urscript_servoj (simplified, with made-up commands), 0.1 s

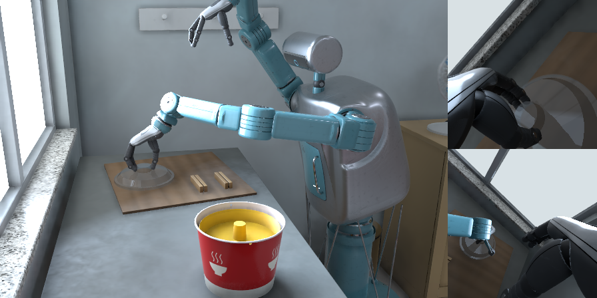R joints 162 7 -78 56 96 -110 52, 507 -45 429, 0 0 -100, 100 0 0, 96, tips 15 -12 123, 21 106 124, 4 106 125. L joints 119 6 -96 55 73 -66 50, 742 28 59, 0 0 -100, -100 8 0, 39, tips 15 -19 124, 24 -73 125, 7 -73 125. Torso joints 118. Base. Camera 774 1476 574, -19 -93 -31, -98 20 0
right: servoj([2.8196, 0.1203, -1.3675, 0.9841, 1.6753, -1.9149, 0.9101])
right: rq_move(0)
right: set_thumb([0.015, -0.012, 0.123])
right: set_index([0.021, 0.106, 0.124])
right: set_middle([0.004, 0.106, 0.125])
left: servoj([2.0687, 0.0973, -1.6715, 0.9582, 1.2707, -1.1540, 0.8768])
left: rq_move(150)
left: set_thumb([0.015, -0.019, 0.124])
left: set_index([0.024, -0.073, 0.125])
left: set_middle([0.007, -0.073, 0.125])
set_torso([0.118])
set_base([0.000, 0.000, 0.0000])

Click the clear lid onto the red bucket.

left: servoj([2.1048, 0.0832, -1.6381, 0.9195, 1.2960, -1.1952, 0.8324])
left: rq_move(189)
left: set_thumb([0.015, -0.028, 0.122])
left: set_index([0.024, -0.068, 0.124])
left: set_middle([0.007, -0.068, 0.124])
